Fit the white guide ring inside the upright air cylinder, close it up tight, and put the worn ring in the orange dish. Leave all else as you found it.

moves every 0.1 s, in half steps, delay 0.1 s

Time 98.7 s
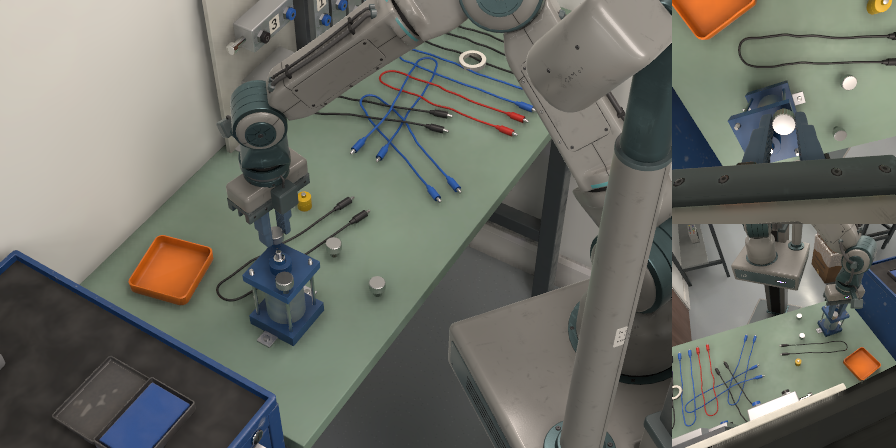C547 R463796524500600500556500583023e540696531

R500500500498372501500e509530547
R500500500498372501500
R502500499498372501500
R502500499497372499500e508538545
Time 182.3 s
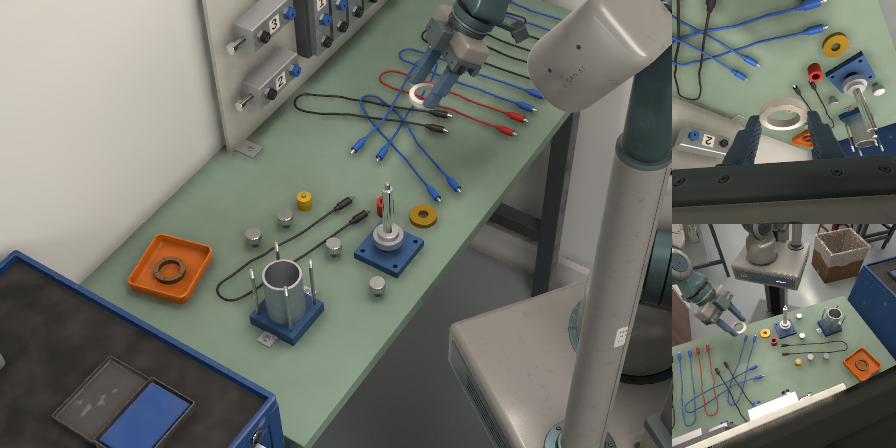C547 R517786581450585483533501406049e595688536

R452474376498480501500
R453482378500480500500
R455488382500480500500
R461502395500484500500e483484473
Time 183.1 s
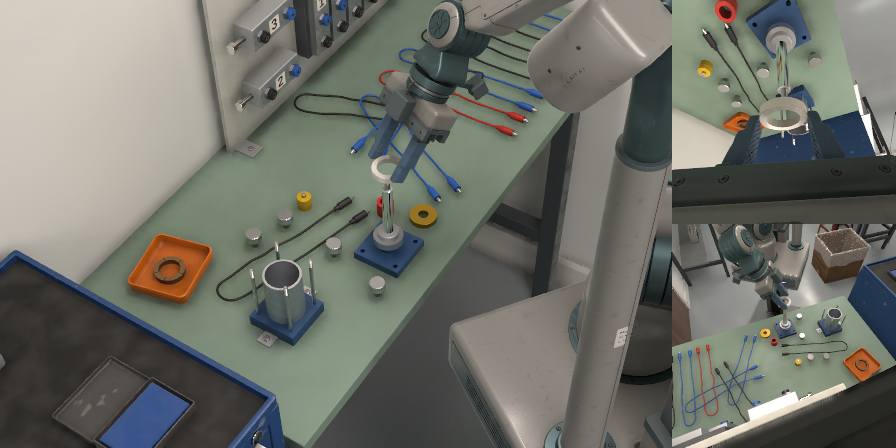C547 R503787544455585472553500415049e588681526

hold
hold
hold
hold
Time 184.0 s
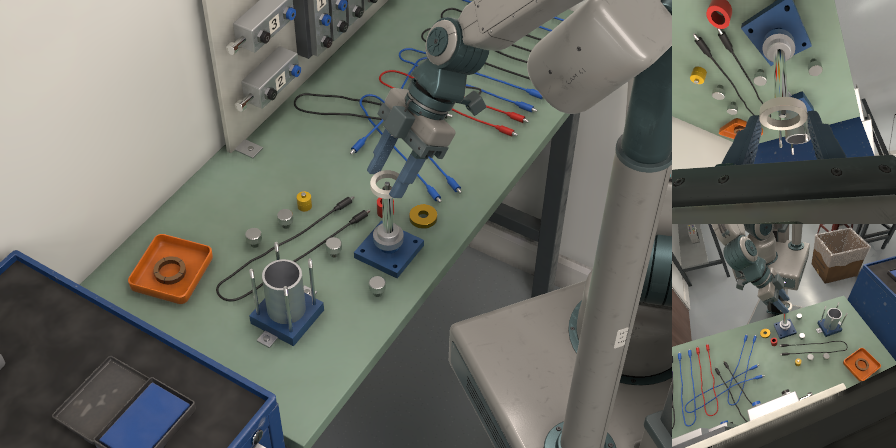C547 R503796543454585472552500415049e586686535

R502596499
R502580499
R502556499
R502534499
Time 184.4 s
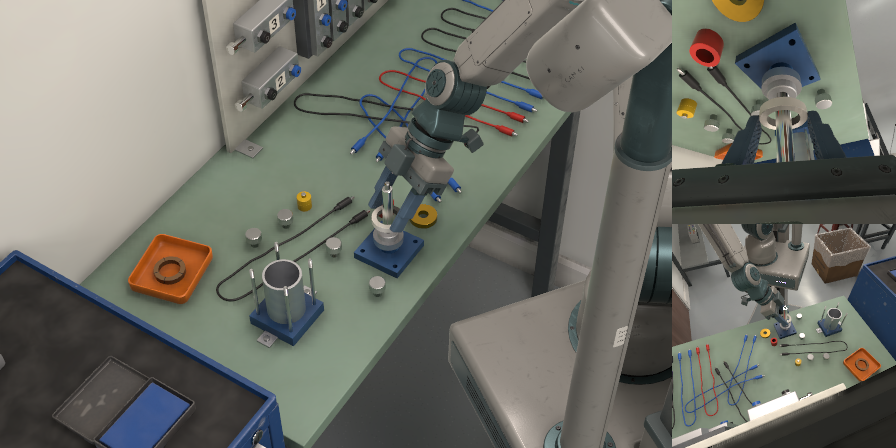C547 R503814543454584472552500415049e583696548

R500516500
hold
hold
hold
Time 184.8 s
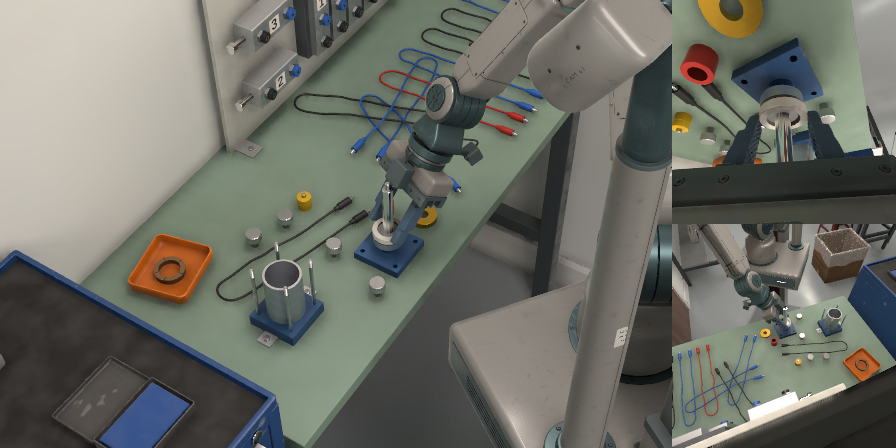C547 R503817543454585472552500415049e582698549

hold
R500504500
R500510500
R500510500
R500504500499498498500
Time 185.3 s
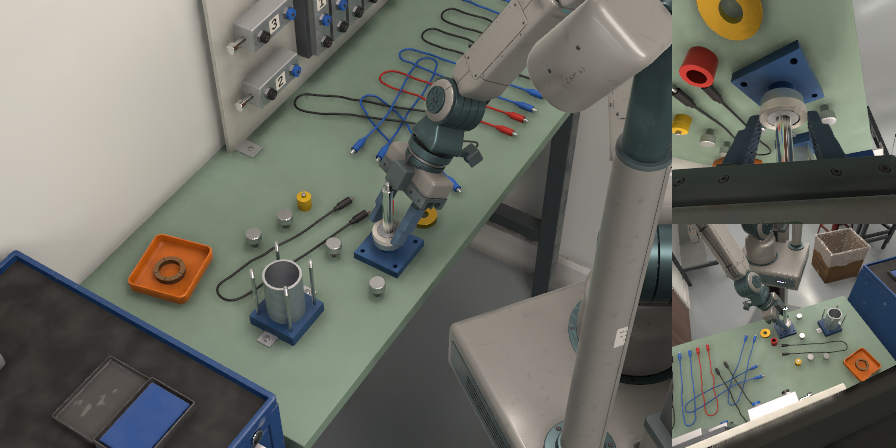C547 R503818543454585472552500415049e582699550

hold
hold
R500500500
hold
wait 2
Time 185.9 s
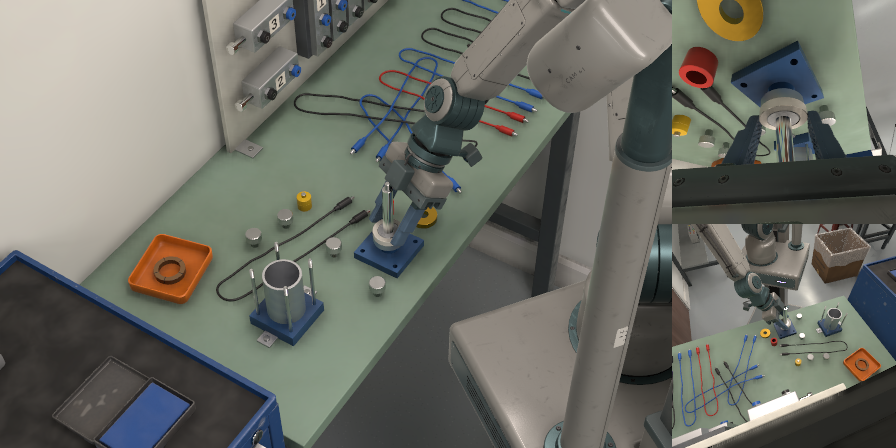C547 R503818543455585472553500415049e581698550

R500500500500500500515
hold
hold
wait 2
R502484504
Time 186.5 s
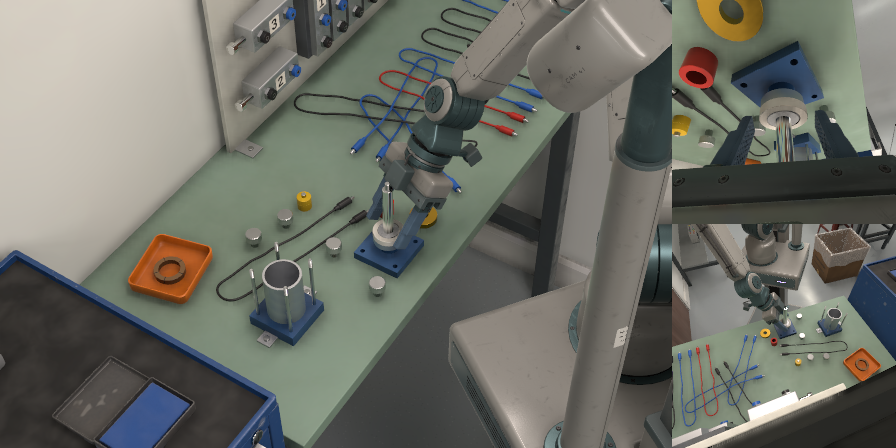C547 R503818543455585472553500415064e581698550

R506464508
R525462530
R548476555
R562502575
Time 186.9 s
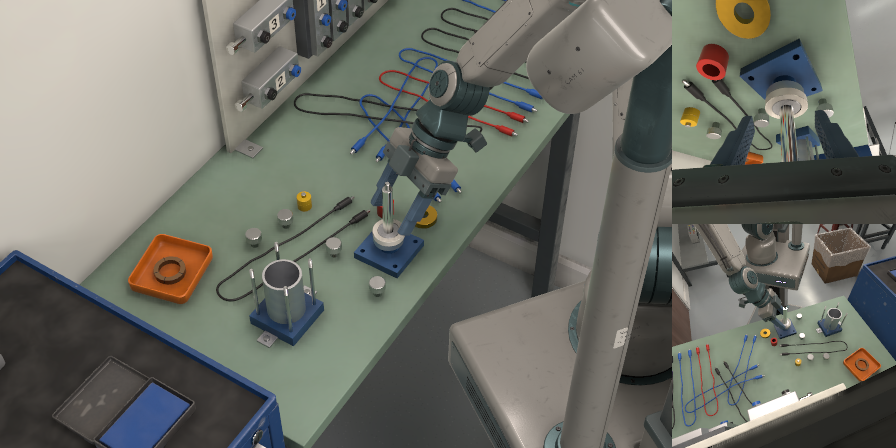C547 R508812549455585472553500415064e586695546

R566526577
R548544555
R525550530
R506536508
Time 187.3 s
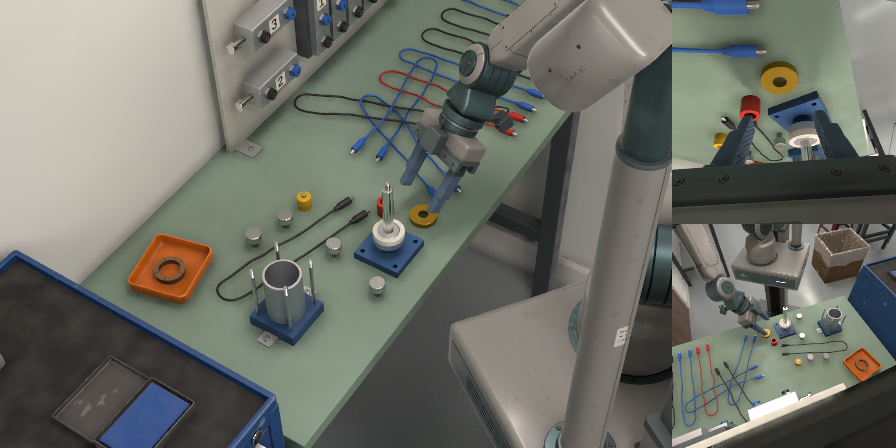C547 R518819561455585472553500415064e592701552

R501516502
hold
hold
hold
R499518498
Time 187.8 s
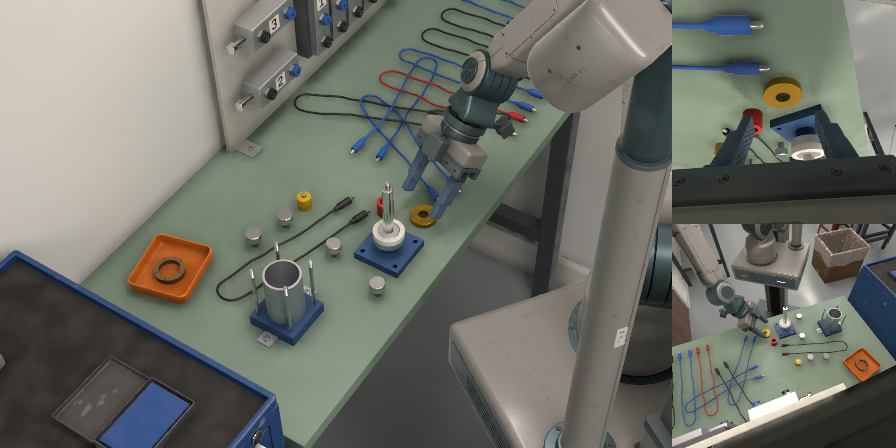C547 R518821561455585472553500415064e592702553

R499534498
R500540500
R500534500
R502520499
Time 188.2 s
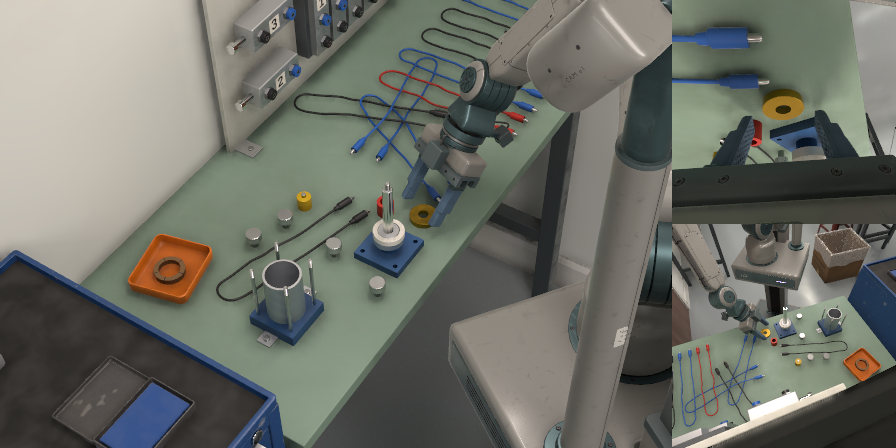C547 R518827561455585472553500415064e591707557

hold
R500500500
R500500500
hold
R500500500500500500472
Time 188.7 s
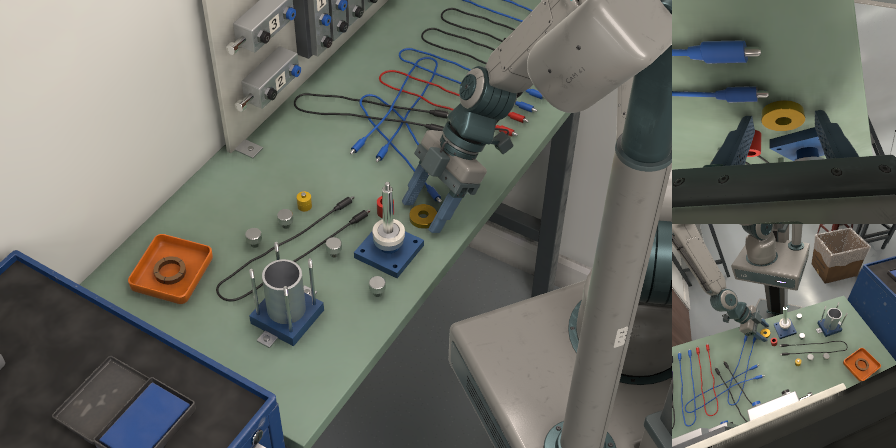C547 R518829561455585472553500415064e591708558

hold
hold
hold
R500488500
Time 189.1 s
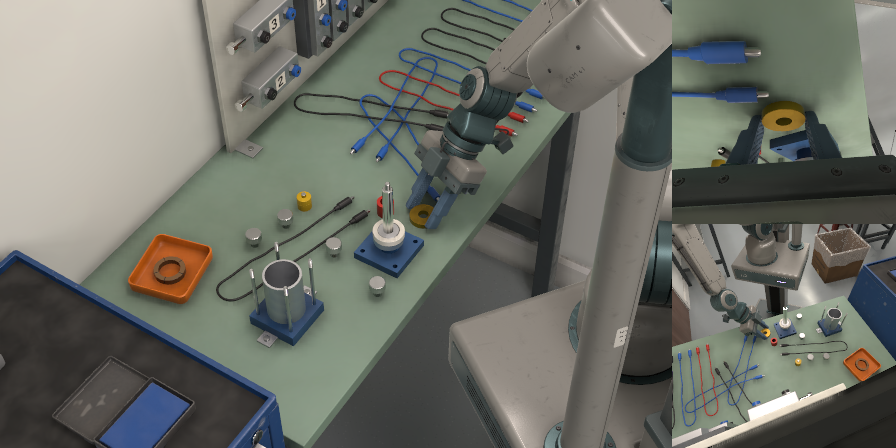C547 R518829561455585472553500415043e591708558

R500466500500500500492e511478481
R500436500
R499410498
R495392494
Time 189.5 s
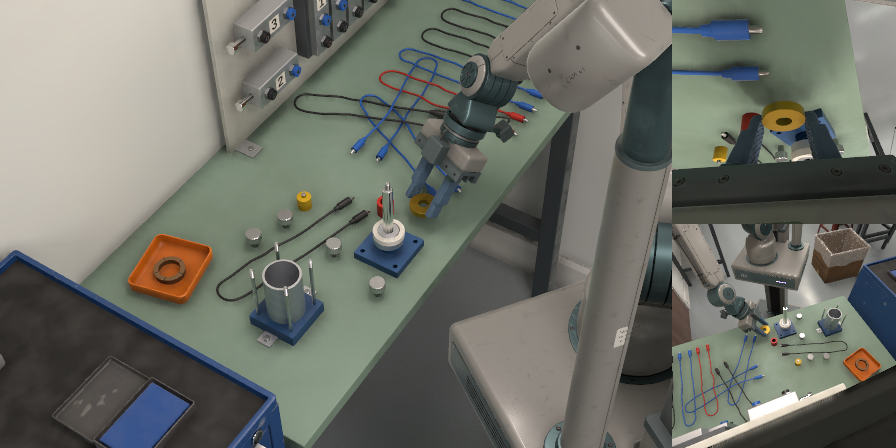C547 R518818561455585472553500415043e592700551

R490384489501500502500
R486382485
R481386478e498440417
R472400469e491450425
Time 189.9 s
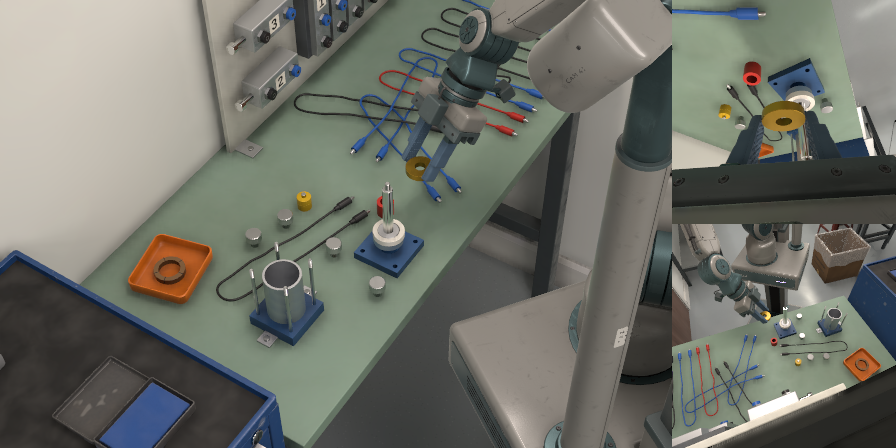C547 R515794558455585473553501415043e593686534

R465420459e484460434
R456452450e478472453
R451488444e476488478
R456516450e478500504
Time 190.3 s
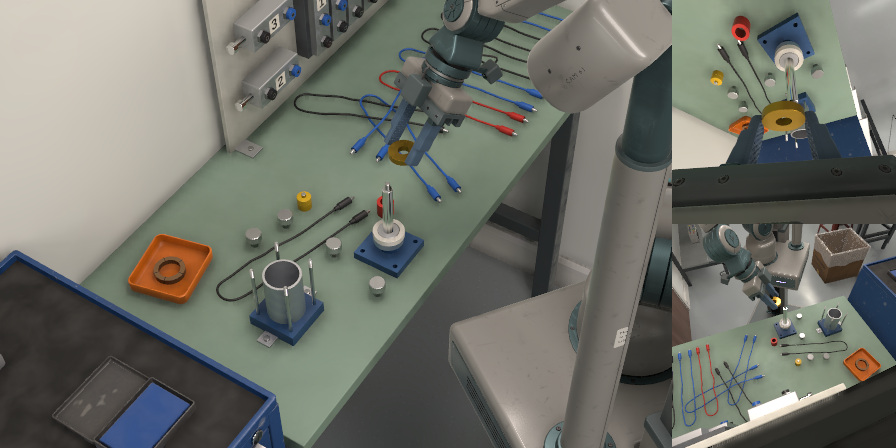C547 R507784548455585472553501415043e589679523

R473532466e485510520
R489528485
R498516496
hold
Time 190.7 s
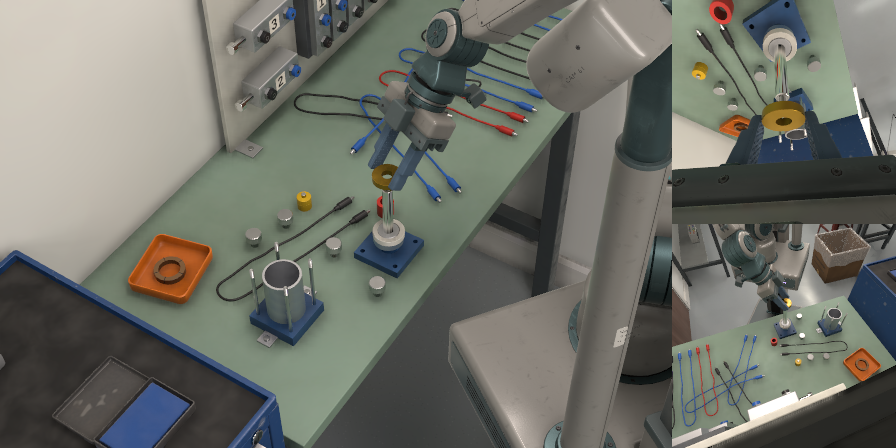C547 R503789543455585472553500415043e587681527

hold
hold
R500514500
R500526500
R500530500
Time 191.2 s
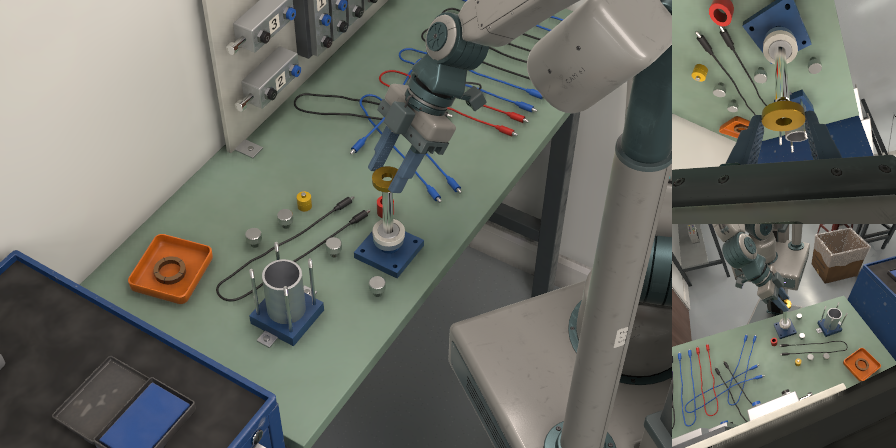C547 R503792543455585472553500415043e586682529

R501522502
R502512499
hold
R500500500
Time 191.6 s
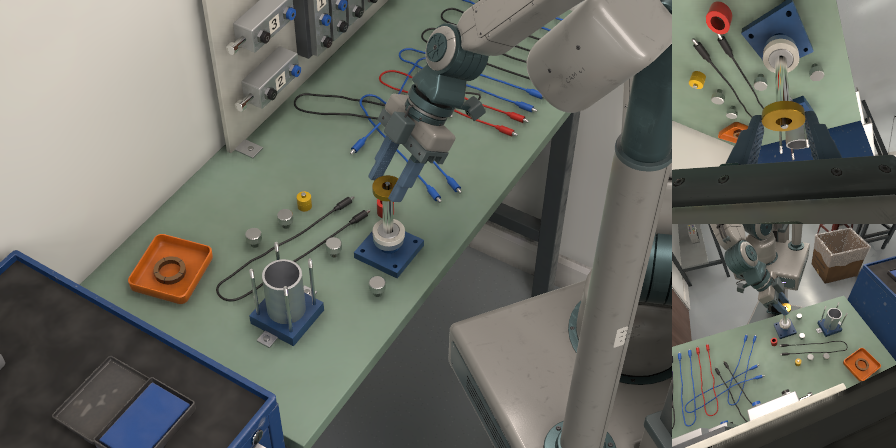C547 R503795543455585472553501415043e586684531

hold
hold
R500522500499500498500
R500548500
R500574500
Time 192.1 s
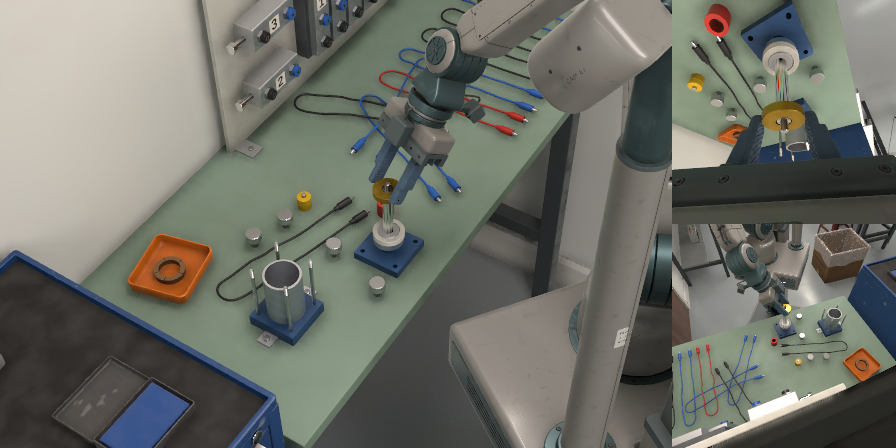C547 R503799543455585472553500415043e585686535

R502582499
R502572499
R500552500
R500534500
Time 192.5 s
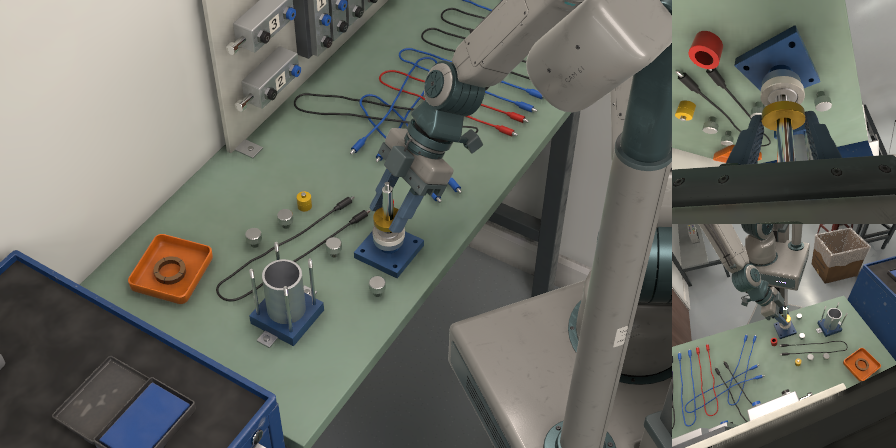C547 R503814543455585472553500415043e582695546

R500522500
hold
hold
R500502500500500500517
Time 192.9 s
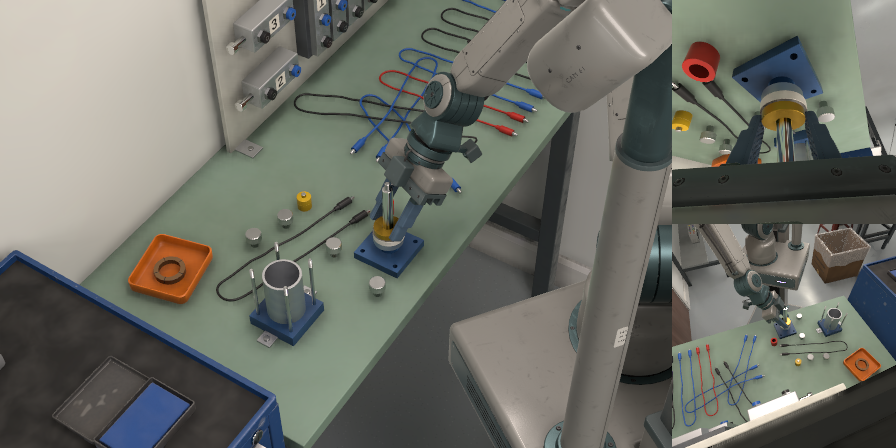C547 R503816543455585472553500415043e581696548

hold
hold
hold
R502494499
R503474501503498496500
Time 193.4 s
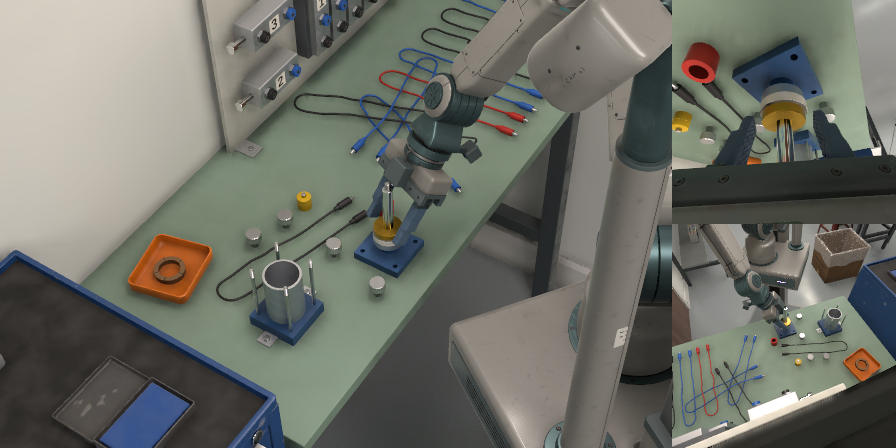C547 R503817543455585472553500415060e581696548

R504446503506494490500e491452444
R503412505514486482500e473424402
R507392510518478474500e462418378
R506390517521476470500e463432385
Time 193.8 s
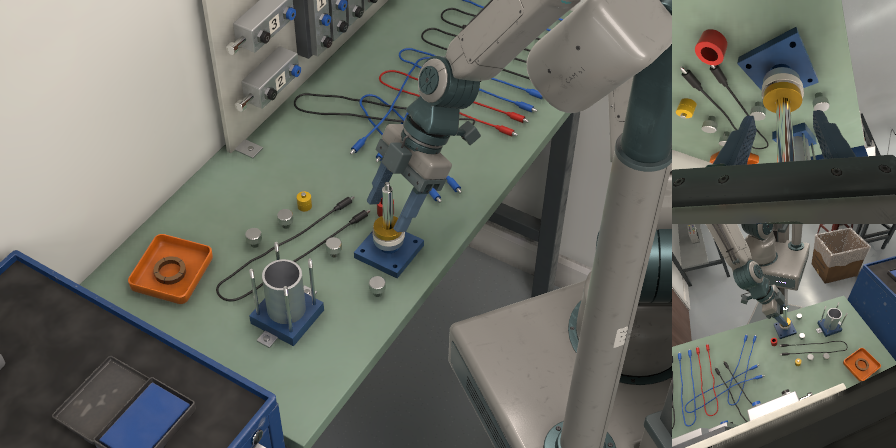C547 R504804544464590475558500419060e577683531

R505410529522478472500
R503454543520482477500
R501502553517484481500
R500556560520482477500
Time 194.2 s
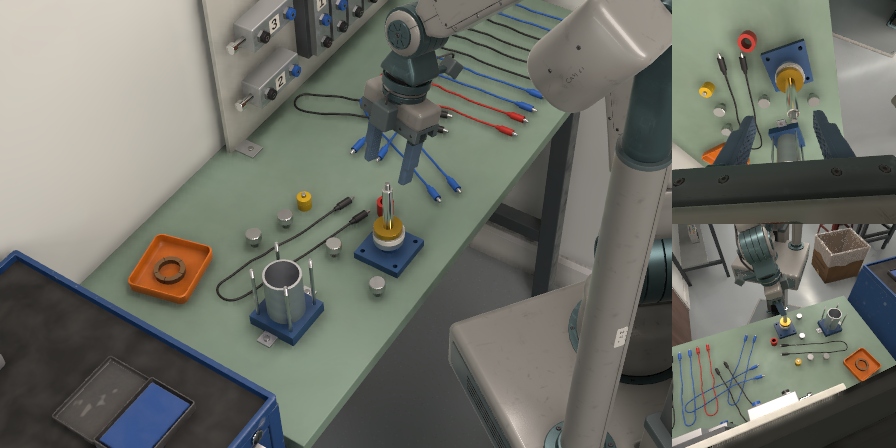C547 R504789551484598486569501428060e571679522

R500592564524478475500
R498612556522482481500
R497614546515490489500
R499594531507496497500e459550553
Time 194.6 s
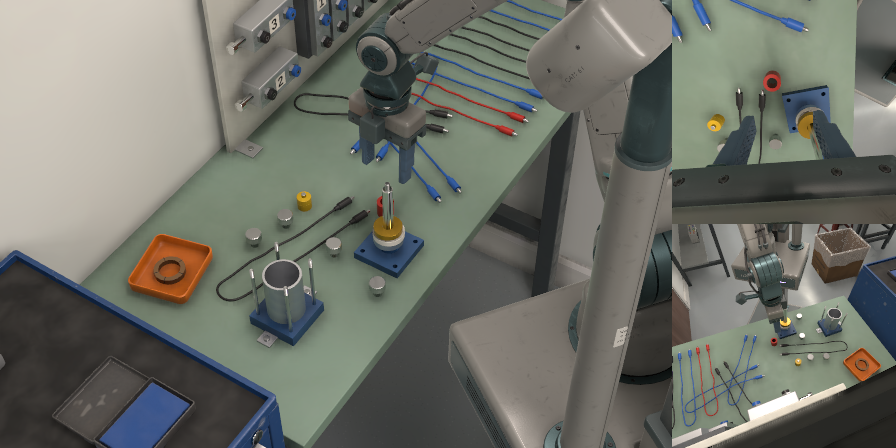C547 R504807563500600498578499437060e558689533

R499570516
R500538504
hold
hold
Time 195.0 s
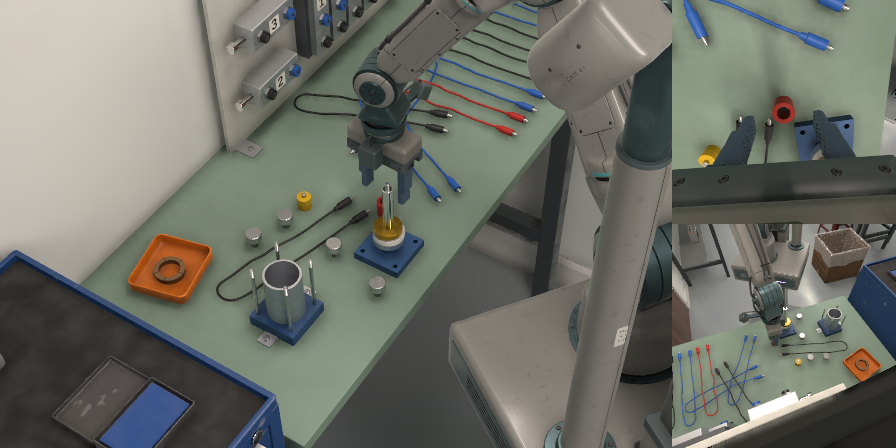C547 R504819566500600500579500438060e554694538

hold
hold
R500518500500500500482
R501536502
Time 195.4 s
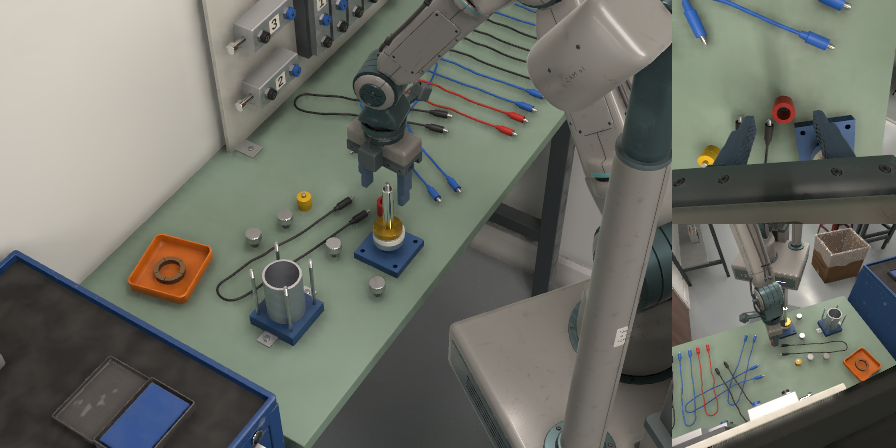C547 R504820566500600500578500438046e554695539

R501546502
R500540500
R500524500
hold
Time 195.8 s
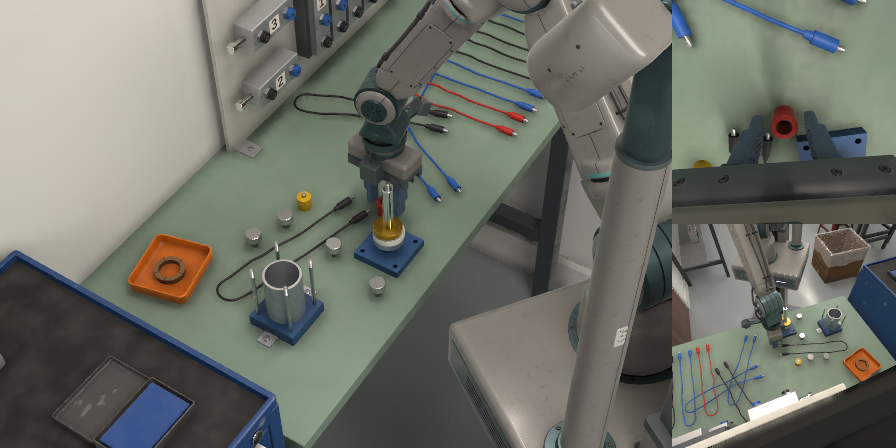C547 R504828566500600500579500438042e550699542

R500500500
hold
hold
R500500500500500500460
R500500500500500500460
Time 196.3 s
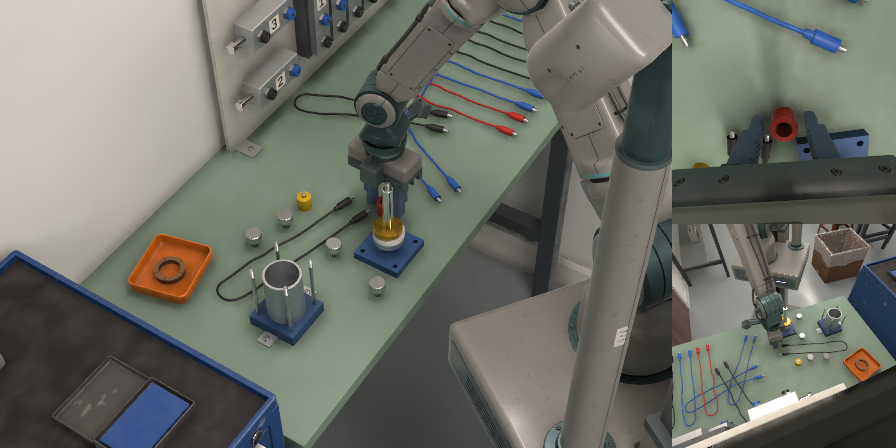C547 R504828566500600500579500438027e550699542

R500500500500500500473
hold
R500484500
R500460500
R501428493
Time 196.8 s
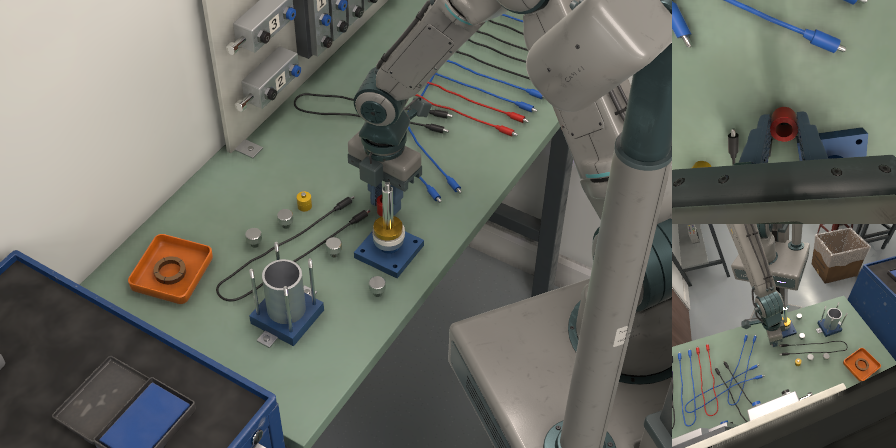C547 R504825566500600500579500438027e552697540

R502398486e545448454
R501380475e550440441
R501376464
R500380449
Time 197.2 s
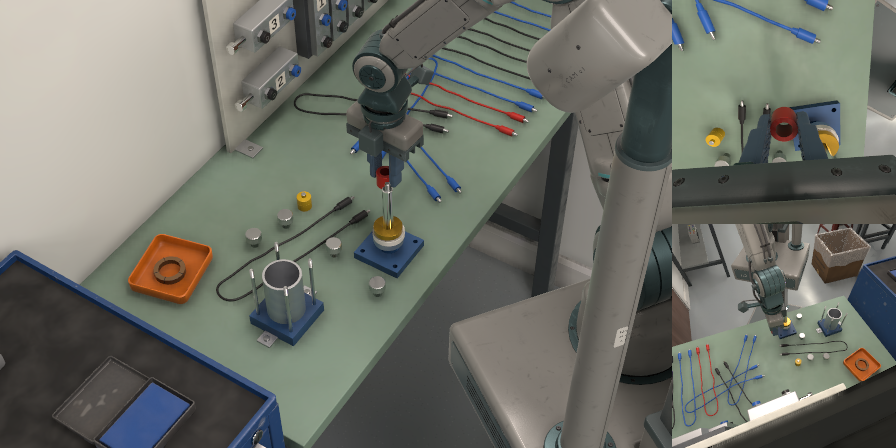C547 R504802561500600501578500438027e561685528

R499388436
R501412433
R500444436
R501484451
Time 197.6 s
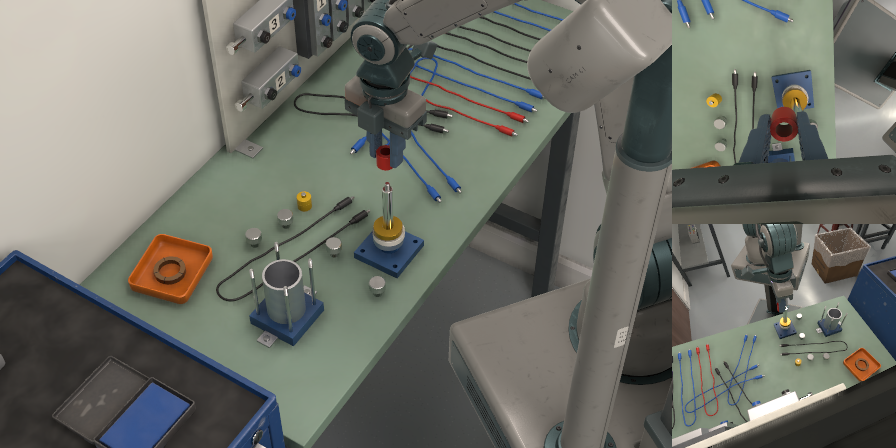C547 R504784548500600501579501438027e567676512

R499518470
R501530488
R501520497
hold
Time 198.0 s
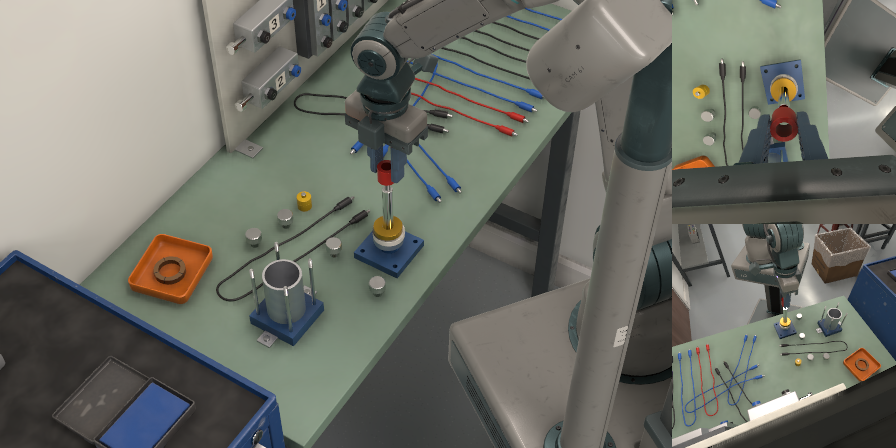C547 R504788544500600500579500438027e566676511

hold
hold
R500514500
R500528500
R501532502
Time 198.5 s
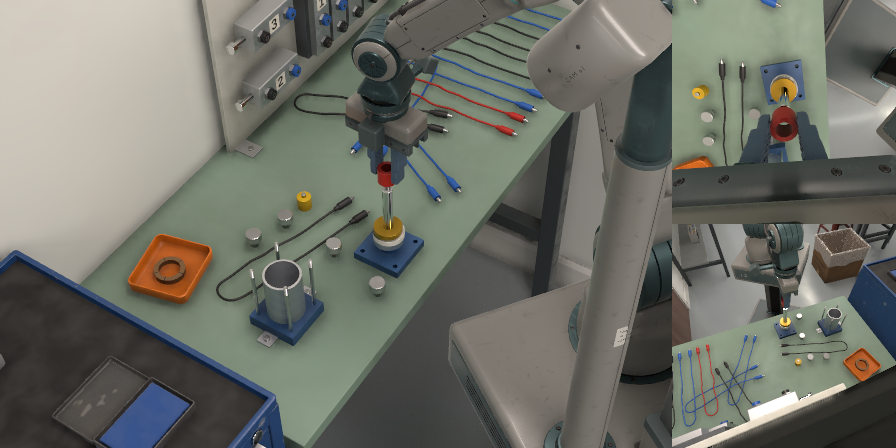C547 R504788544500600500578500438027e566676512

R501524502
R502512499
hold
hold
